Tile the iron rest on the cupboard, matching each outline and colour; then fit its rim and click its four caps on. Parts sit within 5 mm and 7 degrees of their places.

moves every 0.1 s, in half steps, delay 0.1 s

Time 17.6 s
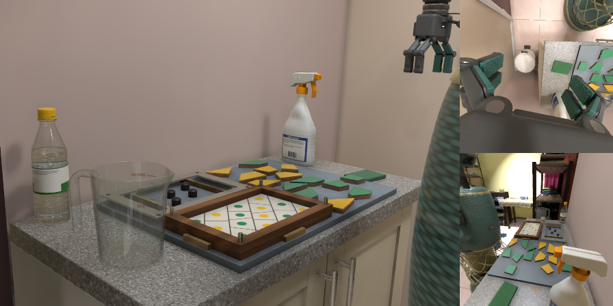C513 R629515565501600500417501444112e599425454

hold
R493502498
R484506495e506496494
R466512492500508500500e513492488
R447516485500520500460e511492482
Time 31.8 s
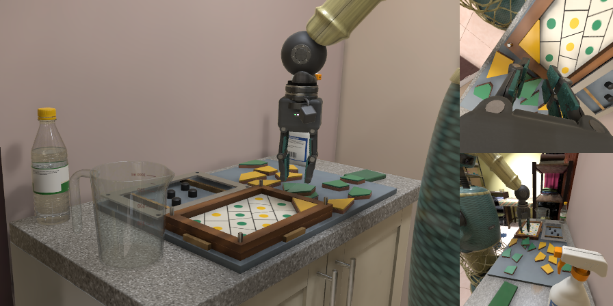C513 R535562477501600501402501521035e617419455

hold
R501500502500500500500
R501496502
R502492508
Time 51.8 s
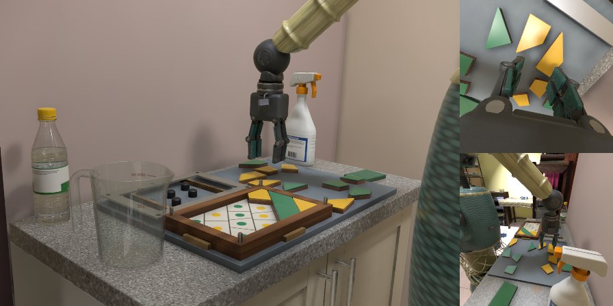C513 R524565533500600500416500554054e606433485

R507524563500530500500
R503532530502528499500e475514508
R500520506504518499500e481506500
R499508498e491502499
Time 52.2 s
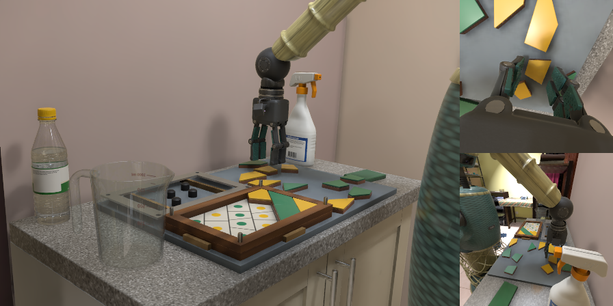C513 R525570544500600499429500571054e602438490

R500502500e497500499
Re499500498
hold
hold
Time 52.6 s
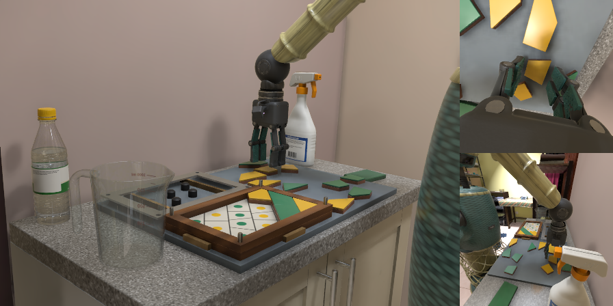C513 R525571545500600500430500571054e601438490

R500510500
R500522500
R500524500
R499516498
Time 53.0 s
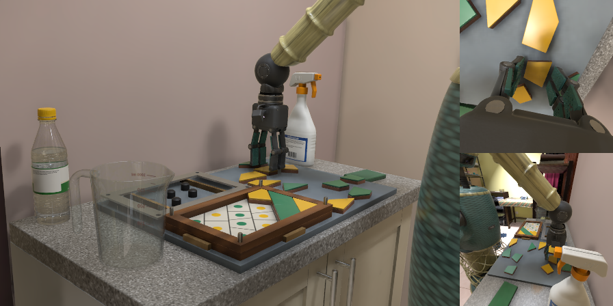C513 R525574545500600500430500571054e600439491

R499508498
hold
hold
R502500499500500500482
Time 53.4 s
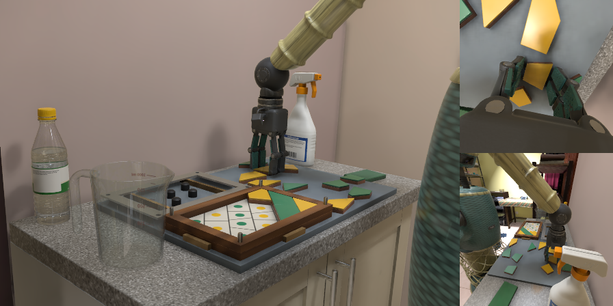C513 R525576544500600500430500571054e599440491

hold
hold
hold
R499498498
R497488499
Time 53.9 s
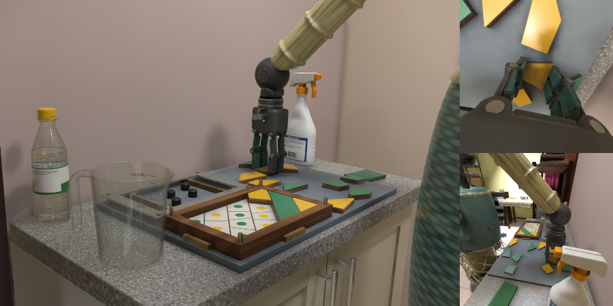C513 R525576544500600500430500571043e599440491

R499476498500498500490
R499456490500488500500
R498442473500478500500
R494446443500474500500
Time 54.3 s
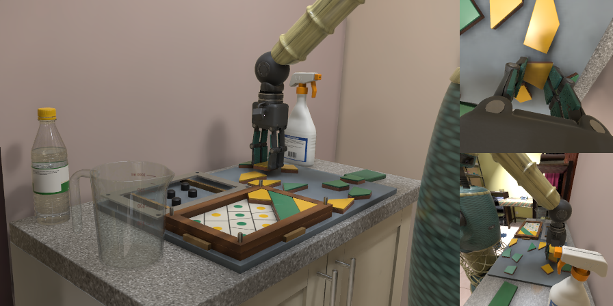C513 R525569543500600500426500567043e603436488

R491464413498474501500e526470464
R489482399498474501500e518474465
R490494396500472500500e511478463
R489498394500472500500e507482464
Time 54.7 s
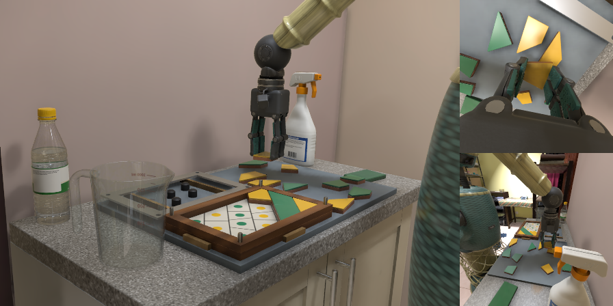C513 R523562527500600500415500553043e607431482

R489498394498474501500
R489498394497474499500
R489500394497474499500
R488500395498474501500
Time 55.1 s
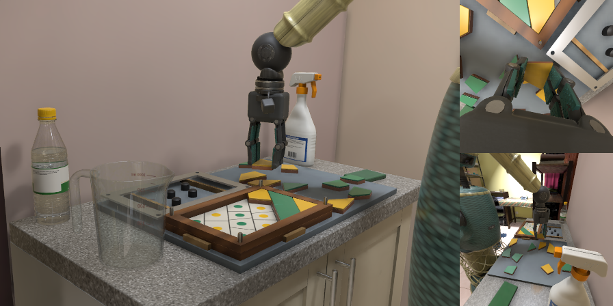C513 R521562504500600500406500534043e607427473

R489500394498472501500e502490472
R491498394498472501500e500492475
R489500399498474501500e496494474
R489510413500474500500e488500483
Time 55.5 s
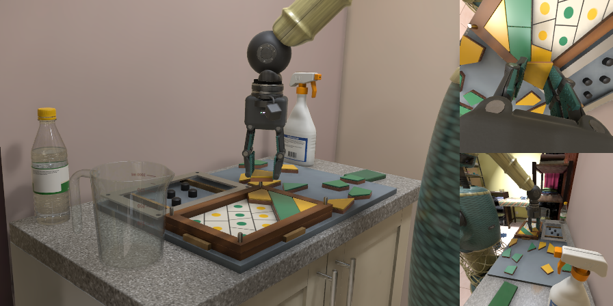C513 R519562481500600500401500515043e607425465

R492520435500474500500e484504497
R497528465498478501500e482508510
R499528490498486501500
R500524500498494501500
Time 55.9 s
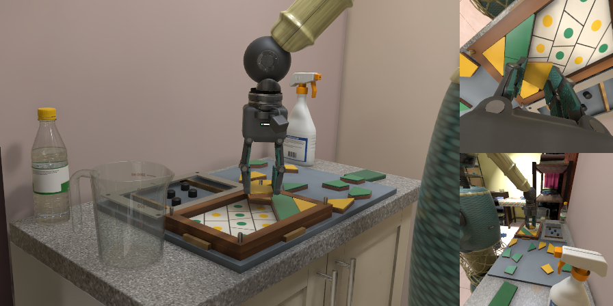C513 R517566467500600501400500496043e604425462

R501518502
R500512500
R500508500
hold
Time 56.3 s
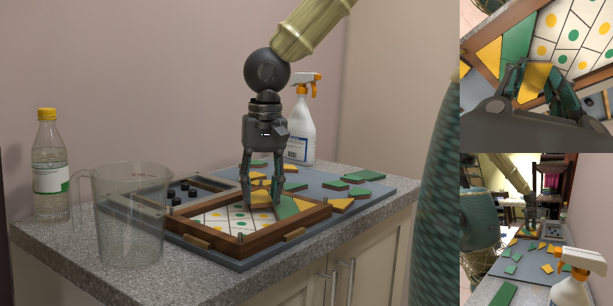C513 R517570467500600500400500493043e601426464

hold
hold
R503498503
R504500505
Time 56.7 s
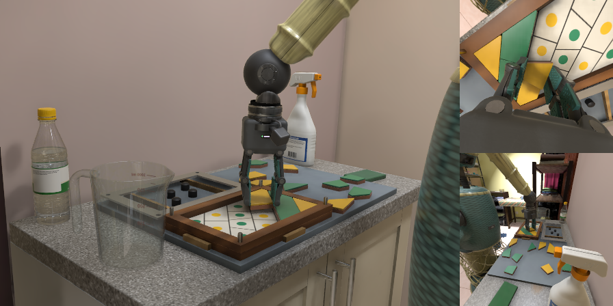C513 R517571467500600500400500493043e601427464

hold
R501502502500498500511
hold
hold
